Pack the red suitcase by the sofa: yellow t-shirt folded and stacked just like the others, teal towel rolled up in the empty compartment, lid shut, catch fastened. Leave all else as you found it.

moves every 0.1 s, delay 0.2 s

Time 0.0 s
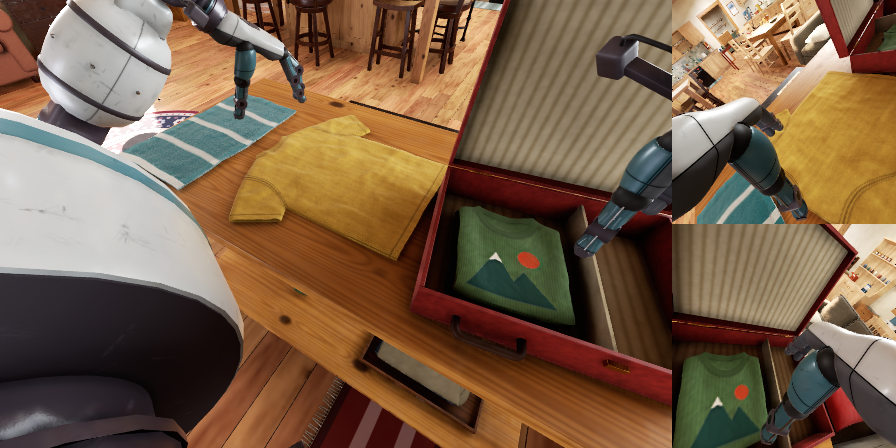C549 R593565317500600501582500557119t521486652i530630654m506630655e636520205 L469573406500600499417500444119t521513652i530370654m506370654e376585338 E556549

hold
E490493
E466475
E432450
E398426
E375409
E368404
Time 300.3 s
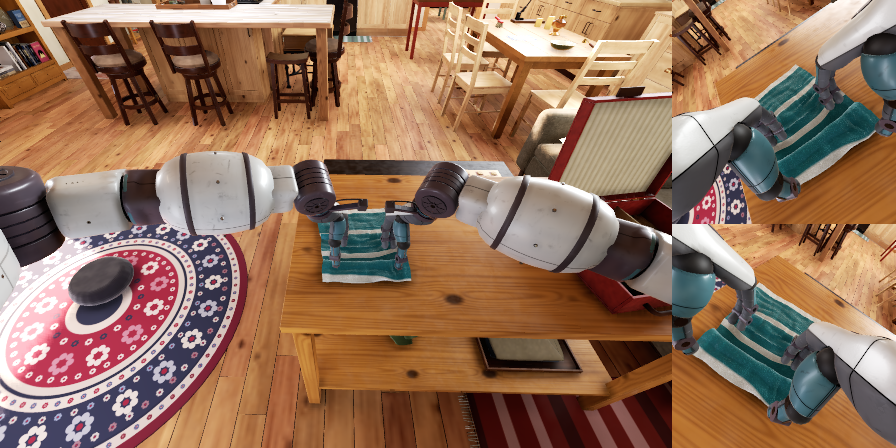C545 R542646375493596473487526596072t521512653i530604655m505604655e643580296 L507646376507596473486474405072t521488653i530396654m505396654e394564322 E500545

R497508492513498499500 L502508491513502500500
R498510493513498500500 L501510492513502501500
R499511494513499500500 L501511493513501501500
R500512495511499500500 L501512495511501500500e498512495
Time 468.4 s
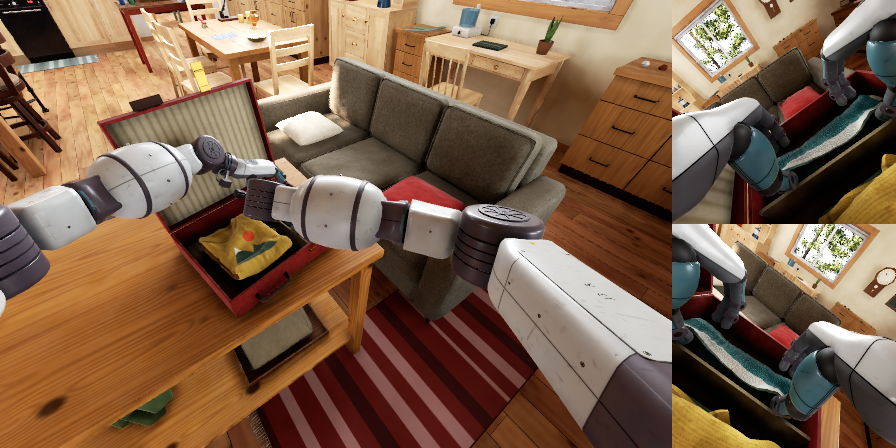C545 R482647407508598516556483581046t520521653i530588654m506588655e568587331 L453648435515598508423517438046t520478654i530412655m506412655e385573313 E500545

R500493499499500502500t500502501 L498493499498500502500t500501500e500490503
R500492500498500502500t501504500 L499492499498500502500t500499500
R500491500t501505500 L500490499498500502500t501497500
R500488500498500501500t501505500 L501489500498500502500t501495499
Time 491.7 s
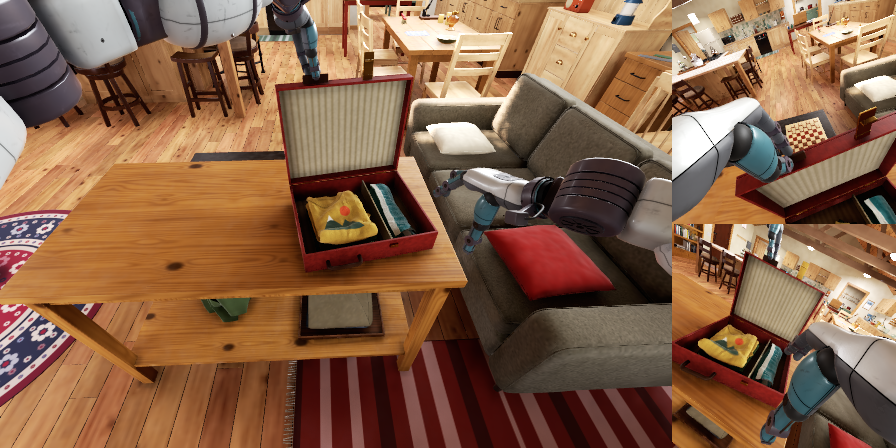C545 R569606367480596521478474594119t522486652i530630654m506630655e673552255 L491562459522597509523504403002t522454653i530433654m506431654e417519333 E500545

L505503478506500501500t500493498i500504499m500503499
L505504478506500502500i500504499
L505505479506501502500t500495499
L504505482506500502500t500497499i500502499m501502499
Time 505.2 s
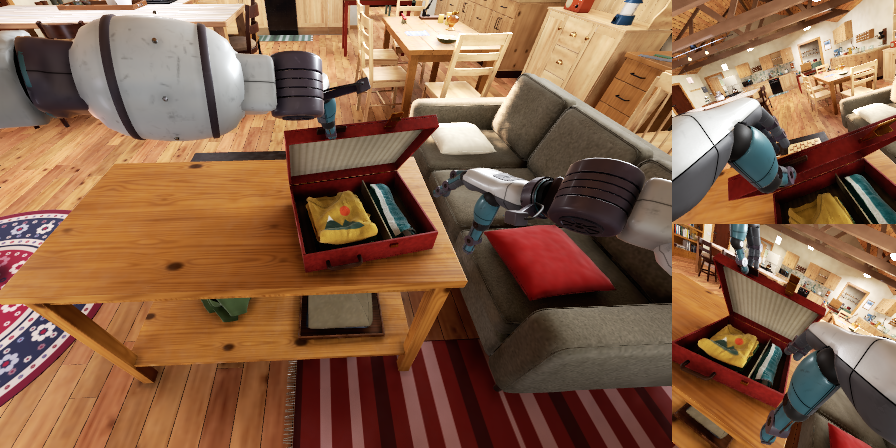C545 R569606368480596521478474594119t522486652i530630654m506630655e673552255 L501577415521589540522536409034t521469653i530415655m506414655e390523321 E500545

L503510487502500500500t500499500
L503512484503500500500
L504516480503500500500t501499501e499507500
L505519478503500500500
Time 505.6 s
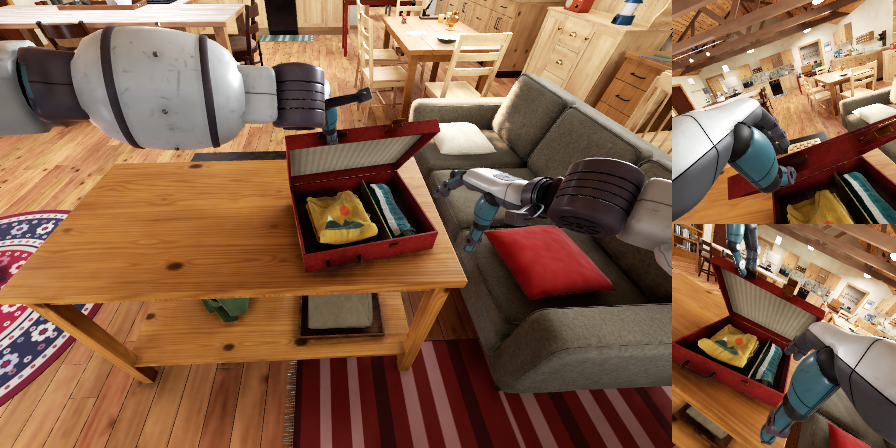C545 R569606368480596521478474594119t522486652i530630654m506630655e673552255 L502580411521588542522538410034t521469653i530415655m506414655e389526321 E500545

L505520478504500500500
L505521479505501500500
L505522480506501500500t500498500
L505523480506501500500e501516502
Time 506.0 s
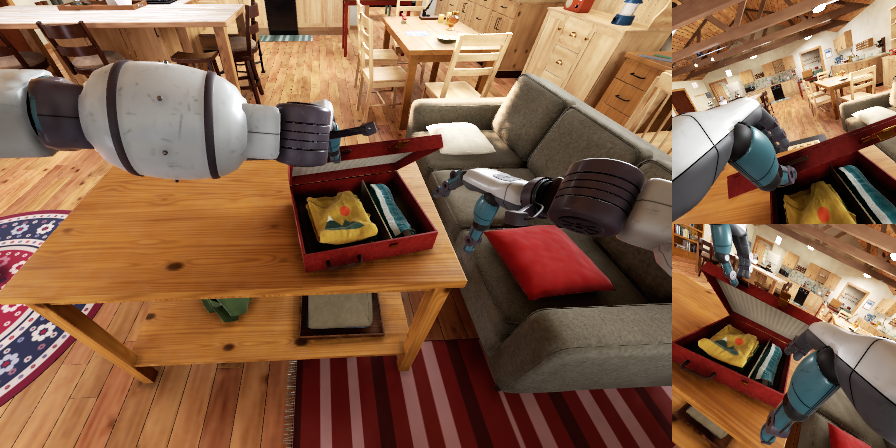C545 R569606368480596521478474594119t522486652i530630654m506630655e673552255 L503587403521586546522542412035t522469654i530415655m506414655e388529321 E500545

L505524481506501500500t500498499e502516502
L504523482506501500500e503517502
L504524482506500500500e503520502
L504525483506500501500e505522503
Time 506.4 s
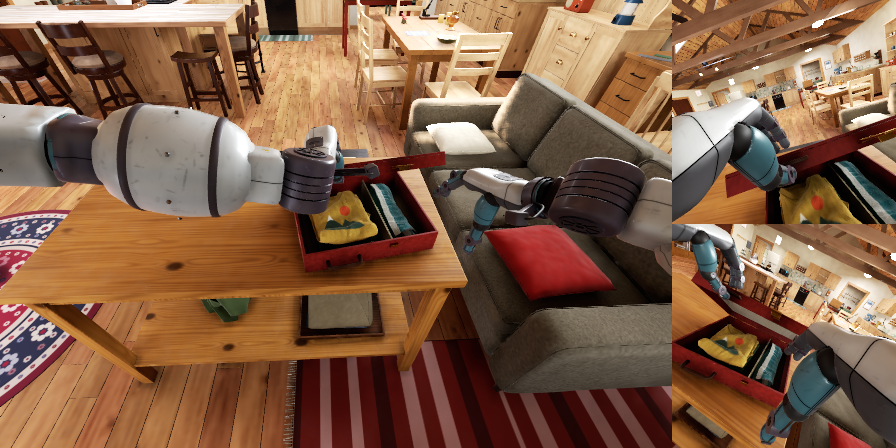C545 R569605368480596522478474594119t522486652i530630654m506630655e673552255 L506597395522581554520550416034t522469653i530415655m506414655e388538322 E500545

L504525484507500501500t499499500e506522503
L503526485507501501500e506522502
L503527486507501501500e506522502
L503527487507501501500e507523502
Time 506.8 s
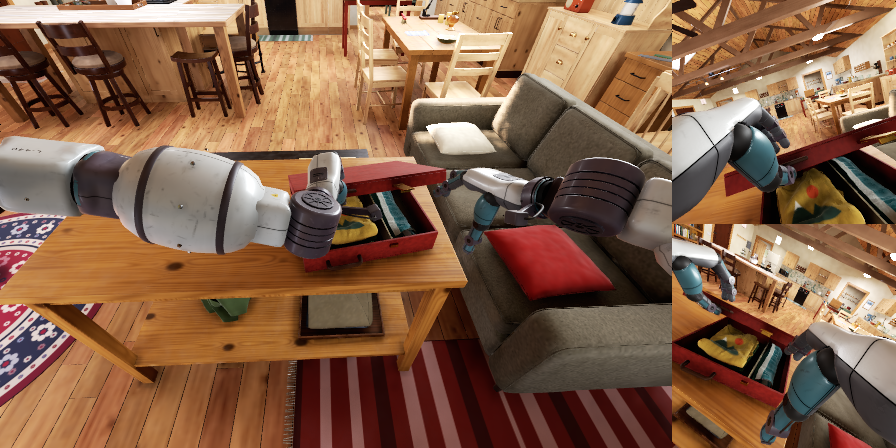C545 R569606368480596521478474594119t522486652i530630654m506630655e673552255 L507607388521576561519558421034t521469653i530415655m506414655e391547323 E500545

L502529488508500501500t500499499e509524502
L502528489508500501500e509524502
L502525491507501501500e508521501
L502522492506501501500e507519501
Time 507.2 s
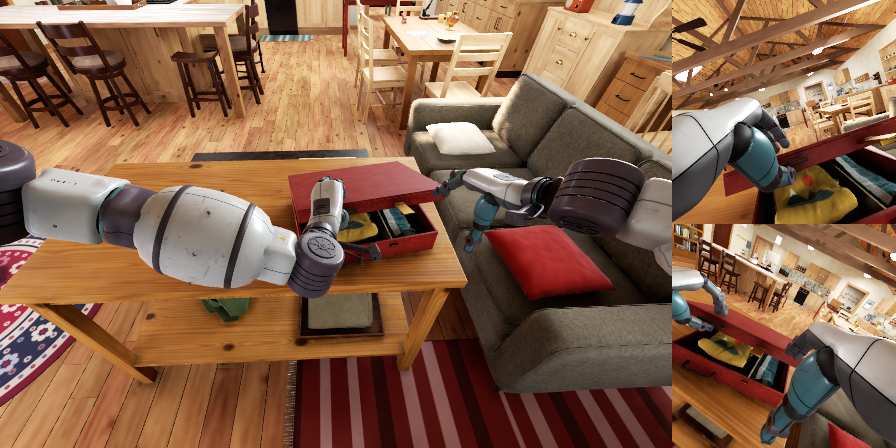C545 R569606368480596522478474594119t522486652i530630654m506630655e673552255 L508617384521570569518567428035t521470653i530415655m506414655e394556324 E500545

L501515495505501501500t500498500e506513500
L500511496503500500500t500497500e504509500
hold
L500502499
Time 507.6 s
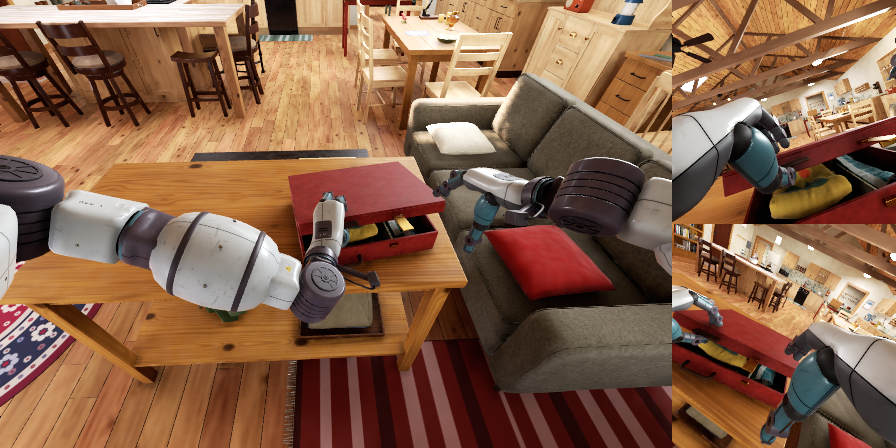C545 R569605368480596522478474594119t522486652i530630654m506630655e673552255 L509624381521565573516572432035t521470653i530415655m506414655e396562324 E500545

hold
L500500500
hold
hold
hold
Lt499497500
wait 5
Lt500498500
hold
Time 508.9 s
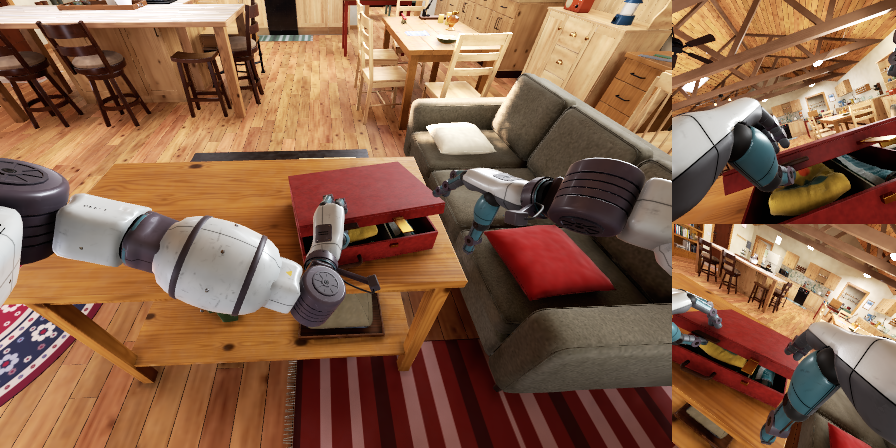C545 R569606368480596521478474594119t522486652i530630654m506630655e673552255 L509625381521565573517572432034t521469653i530415655m506414655e397563324 E500545

hold
hold
Lt501497499
hold
hold
hold
hold
Lt500499500
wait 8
R498500502 L500501500501500501500
R496501504501500500500 L500502500
R492501507502500499500 L500504499501500500500
R491502509 L500505499501500500500
R488503510502501499500 L500507498502500500500
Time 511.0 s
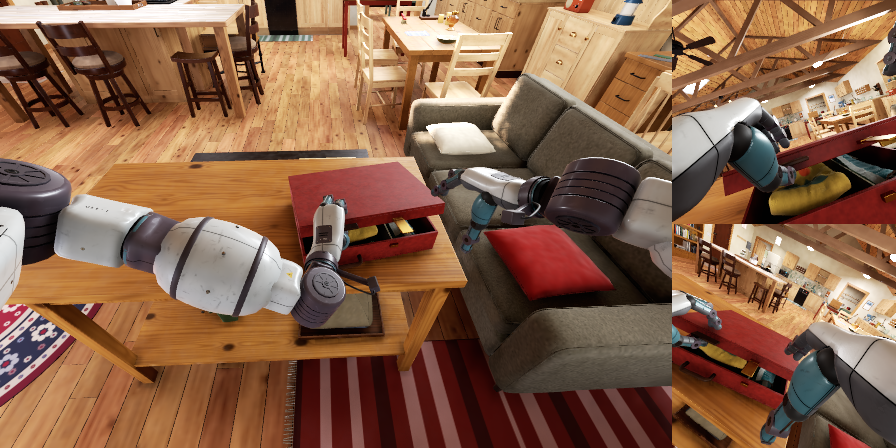C545 R567606369481595523478473594119t522486652i530630654m506630655e672553257 L509625381520564574516573433034t521469653i530415655m506414655e397563324 E500545

R487504511503501499500 L501508498503500501500
R486505511503500499500 L501509498
R487505512503500498500 L501508498502500501500
R488506511503501498500 L500507499502500500500e504504501
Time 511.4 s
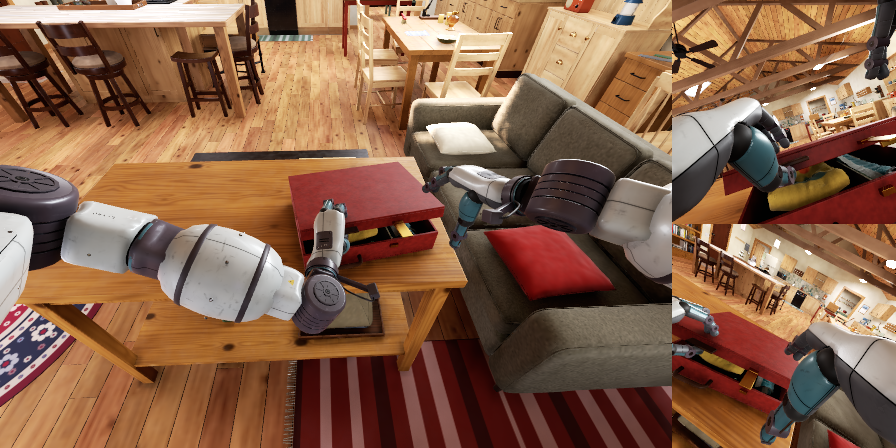C545 R563607373482595526478471593119t522486652i530630654m506630655e669557263 L509628380520562576515575435034t521469653i530415655m506414655e398566324 E500545

R487506511503501499500 L500508498503500500500e505504501
R487506511503500499500 L500508498503500500500
R487506511503500499500 L500509498502500501500
R487508510504501499500 L500509498502500501500
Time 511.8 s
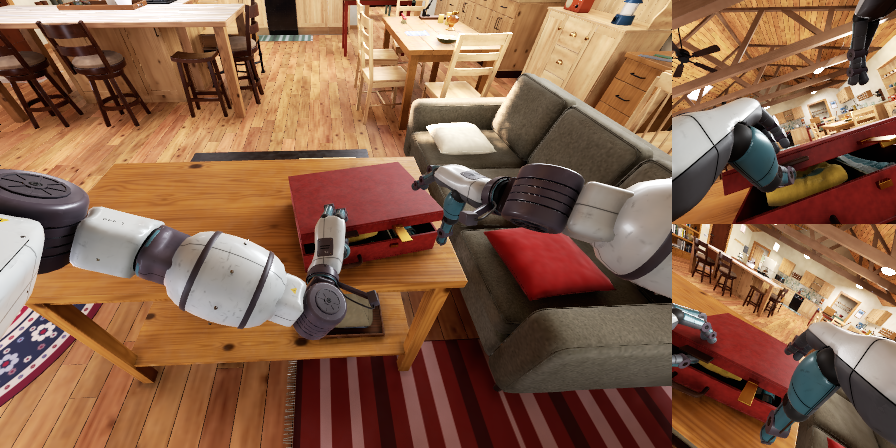C545 R558609378484594530478467592119t522486652i530630654m506630655e666561270 L509631380520559578515577438034t521469653i530415655m506414655e400569324 E500545

R487508510504501499500 L501507499502500501500
R487508509504501499500 L501507498503500501500
R488509509503500499500 L500508499e500513496
R488511508503500499500 L500509498502500500500e497517493
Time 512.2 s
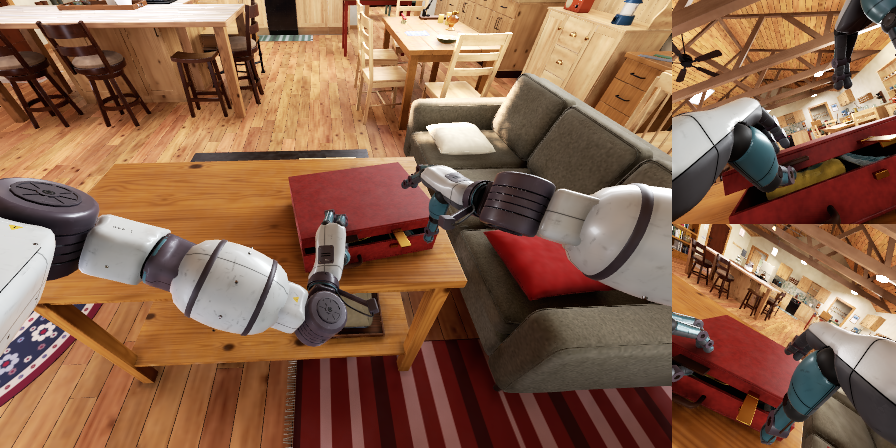C545 R552612383486593534479463591119t522486652i530630654m506630655e662566275 L509634379519557580514579441034t521469653i530415655m506414655e401572324 E500545

R488511509503501499500 L500509499502500500500e497518493
R488511509504501499500e491511511 L500508499503500501500
R490512509504501499500 L500509499503500501500
R492511507504501499500 L500507499
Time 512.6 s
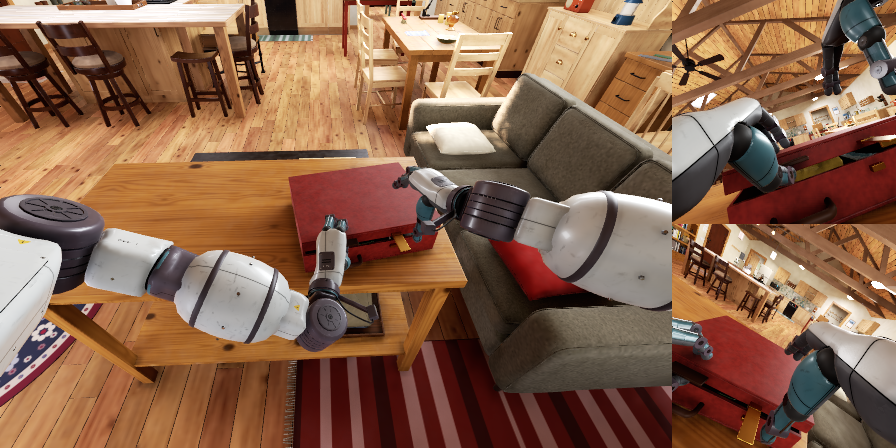C545 R548616386487592538479460589119t522486652i530630654m506630655e659571279 L509638378518555582514581443034t522469653i530415655m506414655e401578322 E500545

R493510505503501499500 L500508499501500500500
R495508504 L500505499501500500500t499499499
R497505503501500499500 L500503499
hold
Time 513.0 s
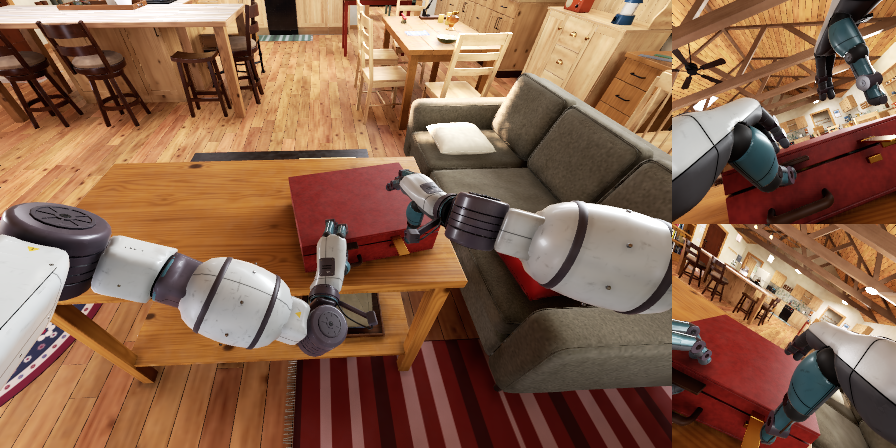C545 R545620389489590542479456588119t522486652i530630654m506630655e656575282 L510641378518552583513583445035t521469653i530415655m506414655e402580321 E500545

Lt500498500
hold
R500500500
hold
hold
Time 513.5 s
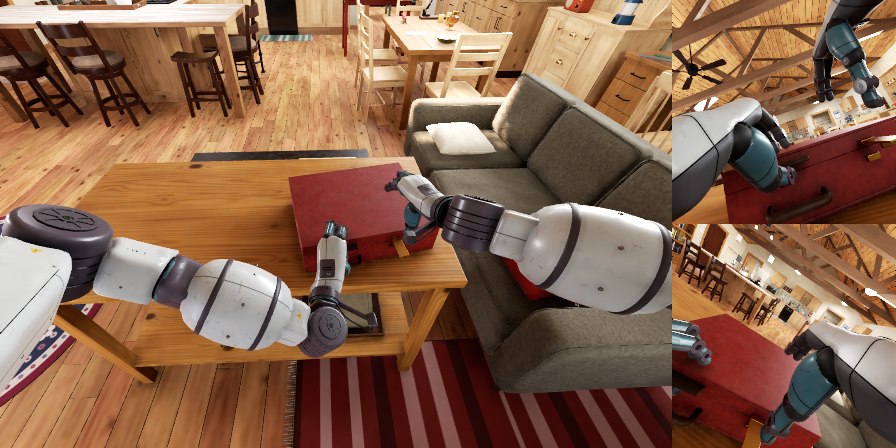C545 R545621389489590542479456588119t522486652i530630654m506630655e655576282 L510641378518552583513583445035t521470653i530415655m506414655e402581321 E500545

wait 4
R500502501 Lt500497500
R500504501501500500500 L500500500
R500508501
R500510501501500500500 L500501500
R500511502501500500500
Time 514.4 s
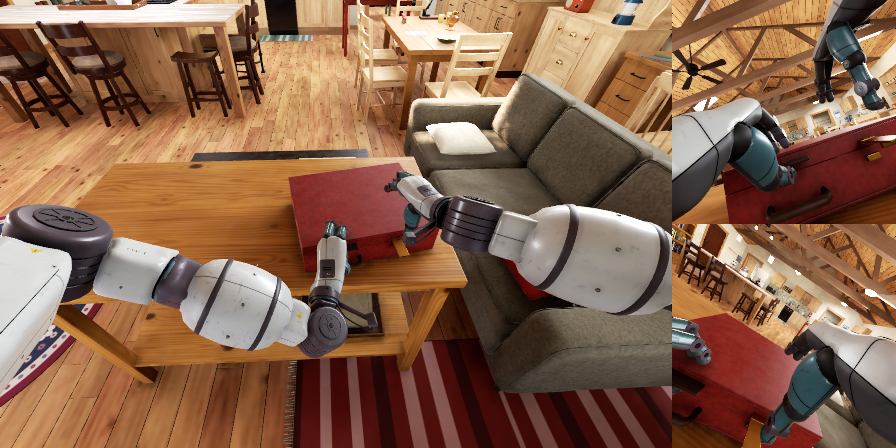C545 R545623390489590543479456587119t522486652i530630654m506630655e655577282 L510641378518552583513583445034t521469653i530415655m506414655e402581321 E500545

R500513501 L500502500
R500514501501500500500 Lm500501500
R500514500502500500500 L500503500
R500514500502500501500e499507497 L500503501500500500500t500499500
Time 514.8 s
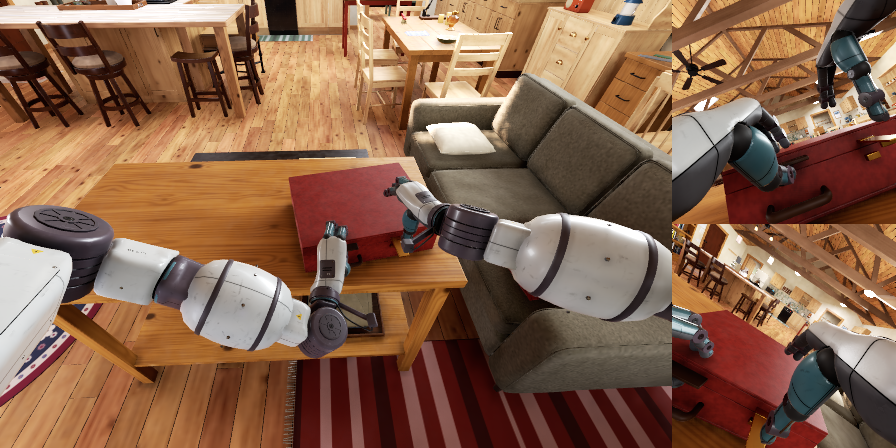C545 R545628390489589544479455587119t522486652i530630654m506630655e654580281 L510641378518552583513583445034t521468653i530415655m506413655e402581321 E500545

R501515499502500501500e500507496 Lm499503500
R501514499503500501500e500508495 L500504501
R501514498504500501500 L499505501t500501500m499504499
R501515498505500501500 Lm500505499
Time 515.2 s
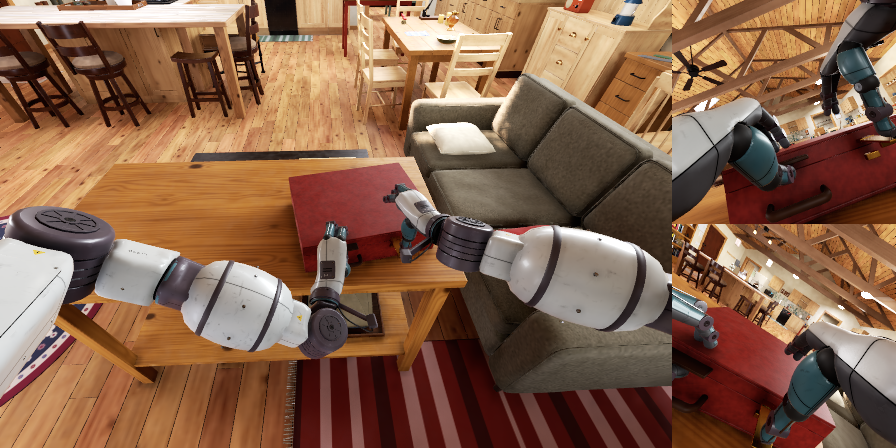C545 R545632390489588546479452585119t522486652i530630654m506630655e654582280 L510641378518552584513583446034t521468653i530415655m506412655e403581321 E500545

R500515500505500501500
R499515503505500501500 L499504502t500501500m500507499
R499513505505500501500 Lm500507498
R499511506505500501500 Lm500508498
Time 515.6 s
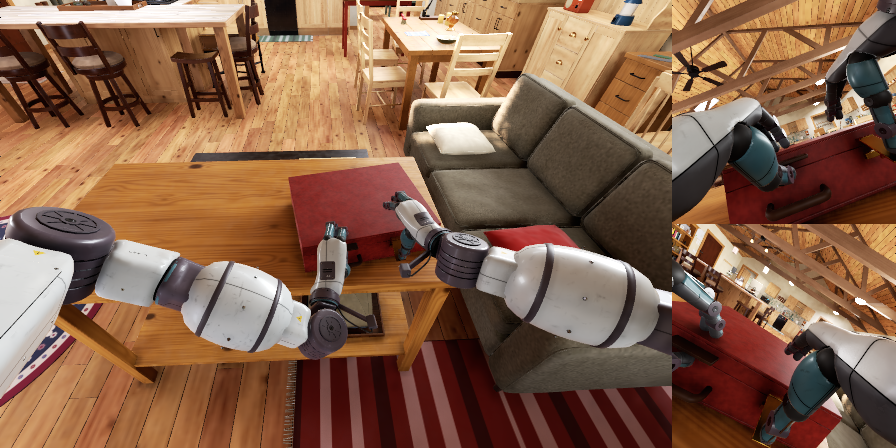C545 R545638390487584553480446582119t522486652i530630654m506630655e653588277 L510642378518551584513583446035t521469653i530415655m506411655e402582321 E500545

R499509506504500501500 Lm500508498
R498507505503500501500 Lm500509498
R498504505503501501500
Lm500510498
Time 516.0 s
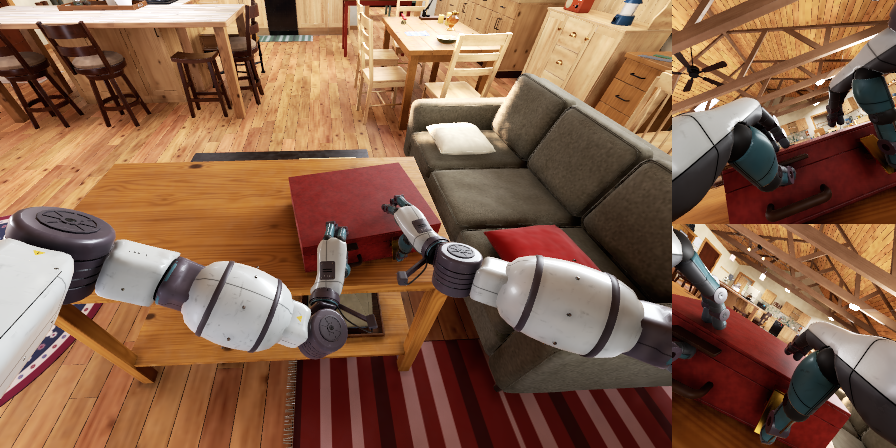C545 R544642392486581557481441579119t522486652i530630654m506630655e651593275 L510642378518551584513583446035t521469653i530415655m506412655e403582321 E500545

hold
Lm499510498
Lm499511497
hold
Lm500511497
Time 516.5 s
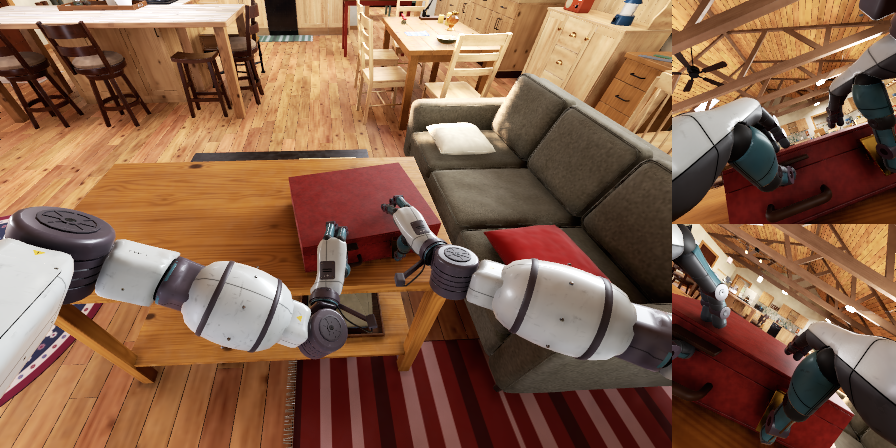C545 R544642393486580559482440578119t522486652i530630654m506630655e651594275 L510641378518551584513584447035t521469653i530415655m505413655e403582321 E500545

hold
R500500502 Lm500512497
hold
Lm500512496
Lm501512496
Lm501513496
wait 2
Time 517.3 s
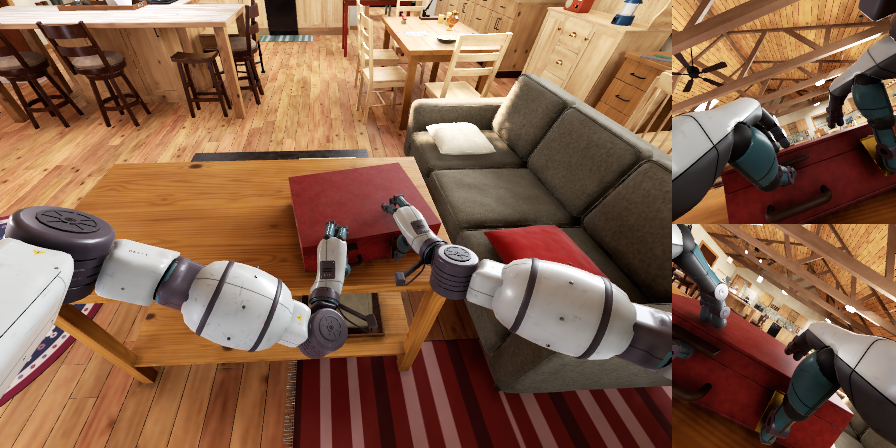C545 R544642393486580559482440578119t522486652i530630654m506630655e651594275 L509641378518551584513584447035t521469653i530415655m506414655e403582321 E500545

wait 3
R500501502501500500500 Lm499513496
hold
R499502503501500500500 Lm499514496
R499502504e499499502
R499503504e498499503
